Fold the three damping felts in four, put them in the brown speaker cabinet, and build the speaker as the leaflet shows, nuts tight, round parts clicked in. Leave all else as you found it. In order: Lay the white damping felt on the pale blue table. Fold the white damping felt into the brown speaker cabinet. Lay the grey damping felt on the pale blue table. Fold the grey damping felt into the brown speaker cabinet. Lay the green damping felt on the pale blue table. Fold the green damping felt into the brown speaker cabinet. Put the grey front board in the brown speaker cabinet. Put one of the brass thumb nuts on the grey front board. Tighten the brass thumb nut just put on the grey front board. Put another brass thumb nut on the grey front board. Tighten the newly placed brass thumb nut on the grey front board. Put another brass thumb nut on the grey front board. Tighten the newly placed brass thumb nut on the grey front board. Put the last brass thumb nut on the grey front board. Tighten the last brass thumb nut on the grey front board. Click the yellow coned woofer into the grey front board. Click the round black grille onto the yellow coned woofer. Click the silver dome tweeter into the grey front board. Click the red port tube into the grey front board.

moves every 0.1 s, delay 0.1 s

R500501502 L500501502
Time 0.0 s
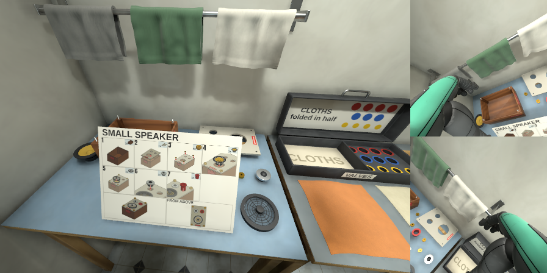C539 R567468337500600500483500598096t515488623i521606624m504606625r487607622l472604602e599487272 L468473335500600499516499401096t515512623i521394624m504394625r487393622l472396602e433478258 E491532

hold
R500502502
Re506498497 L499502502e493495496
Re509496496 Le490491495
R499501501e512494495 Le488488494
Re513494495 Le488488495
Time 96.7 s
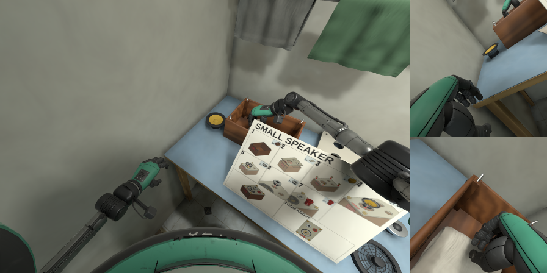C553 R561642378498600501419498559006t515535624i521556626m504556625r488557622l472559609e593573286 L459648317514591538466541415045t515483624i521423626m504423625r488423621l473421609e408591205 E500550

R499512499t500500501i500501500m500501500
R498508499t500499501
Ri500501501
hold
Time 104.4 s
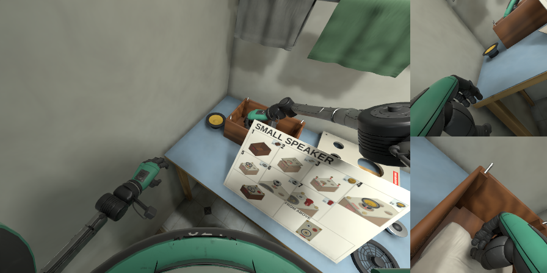C553 R559649380497600502419496559002t515539624i521556625m504556625r488557622l472559609e588557297 L459648317514591538466541415045t515483624i521423626m504423625r488423621l473421609e408591205 E500550

R503502497t500497501m499500500
R504502496
R504502496
R504502496t500496501m500500499
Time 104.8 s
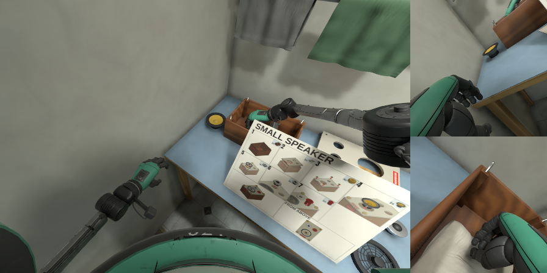C553 R560649379497600502419496559003t515539624i521556625m504557625r488557622l472559609e590557296 L459648317514591538466541415045t515483624i521423626m504423625r488423621l473421609e408591205 E500550

R504502496
R504502496
R504502497
R503502497i500500501
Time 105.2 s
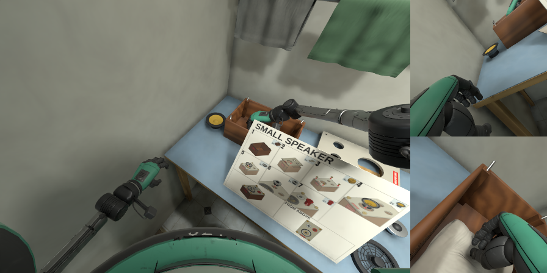C553 R562649377497600502419496559004t515538624i521556625m504557625r488557622l472559609e592557295 L459648317514591538466541415045t515483624i521423626m504423625r488423621l473421609e408591205 E500550

Rt499496500m501499500
Ri500499500m501499501
R500502499
Rt499497501i500498499
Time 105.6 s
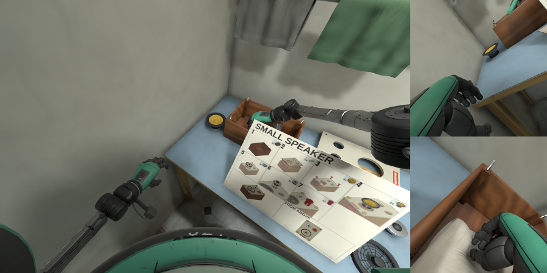C553 R563649377497600502419496559005t515537624i521557626m504556625r488557622l472559609e593556295 L459648317514591538466541415045t515483624i521423626m504423625r488423621l473421609e408591205 E500550

hold
Ri500498499
Rt500498501
Rt500499501
Rm499500500
hold
R499500499
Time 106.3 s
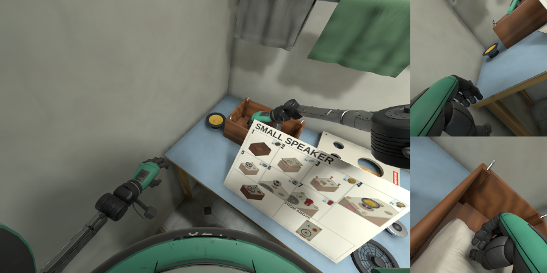C553 R563649377497600502419496559005t515537625i521556625m504556626r488557622l472559609e593556295 L459648317514591538466541415045t515483624i521423626m504423625r488423621l473421609e408591205 E500550

R500498499
R501496499
R501492499t500499499m500500499
R500487499500500499500e511495495
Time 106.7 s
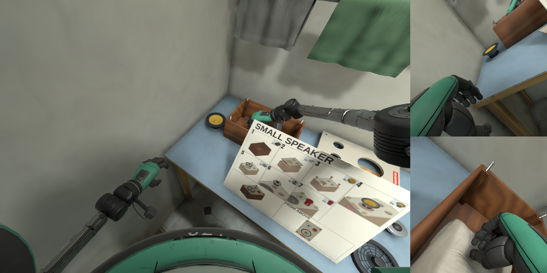C553 R563648377497600502419496559005t515536625i521556625m503556626r488557622l472559609e593555295 L459648317514591538466541415045t515483624i521423626m504423625r488423621l473421609e408591205 E500550

R499484499t500501499i500501500e513494493
R500482498m500501500e514492492
R501478496499501500500e516489491
R503474496499502499500e518486490
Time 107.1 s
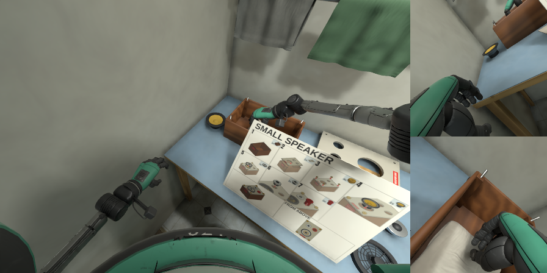C553 R563643376498600502419497559005t515536624i521556625m504556625r488557622l472559609e598552293 L459648317514591538466541415045t515483624i521423626m504423625r488423621l473421609e408591205 E500550

R504471495e518482490
R505470494499502499500
R505469494499503500500
R504470494499503499500
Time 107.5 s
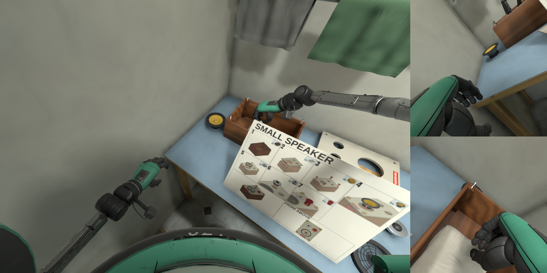C553 R565630374499600502421498561005t515537624i521556625m504557625r488557622l472559609e604544290 L459648317514591538466541415045t515483624i521423626m504423625r488423621l473421609e408591205 E500550

R504469494499502499500
R504469494499502499500
R504471494499503499500e511482489
R504475494e510484488
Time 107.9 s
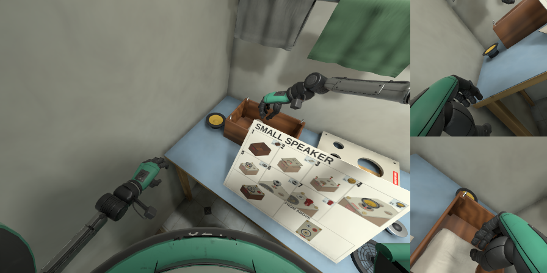C553 R568617372500600501423499564005t515537624i521556625m504557625r488557622l472559609e610536285 L459648317514591538466541415045t515483624i521423626m504423625r488423621l473421609e408591205 E500550

R502481496e507491492
R501489498499501500500
R500496499
hold
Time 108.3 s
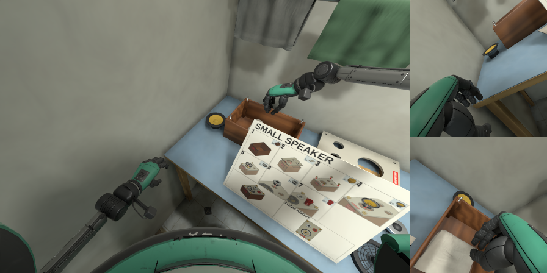C553 R569609370500600500425500566005t515537624i521556625m504557625r488557622l472559609e612531283 L459648317514591538466541415045t515483624i521423626m504423625r488423621l473421609e408591205 E500550

hold
hold
R500505500500499500500
R502511500
R505519501500498500500
